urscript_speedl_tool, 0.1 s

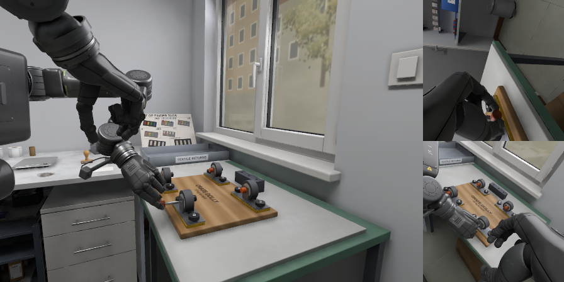R -177 50 388, -20 95 24, 64 -6 76, 37, tips 15 21 124, 24 72 125, 6 73 125, -10 40 66, -22 39 59. L -133 259 563, 55 79 27, -44 0 90, 6, tips 14 -30 124, 16 -58 125, 7 -45 63, -10 -43 56, -22 -42 51. Base. Camera 335, 0 15 99, 100 -2 0

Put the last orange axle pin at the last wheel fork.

speedl(in_tool([0.000, 0.000, 0.000, 0.00, 0.00, 0.00]), a=5) # right
rq_move(157) # right
set_thumb([0.000, 0.000, 0.000]) # right
set_index([0.000, 0.000, 0.000]) # right
set_middle([0.000, 0.000, 0.000]) # right
set_ring([0.000, 0.000, 0.000]) # right
set_little([0.000, 0.000, 0.000]) # right
speedl(in_tool([-0.006, 0.016, -0.001, 0.00, 0.00, 0.00]), a=5) # left
rq_move(255) # left
set_thumb([0.000, 0.000, 0.000]) # left
set_index([0.000, 0.000, 0.000]) # left
set_middle([0.000, 0.000, 0.000]) # left
set_ring([0.000, 0.000, 0.000]) # left
set_little([0.000, 0.000, 0.000]) # left
set_base([0.000, 0.000, 0.00])
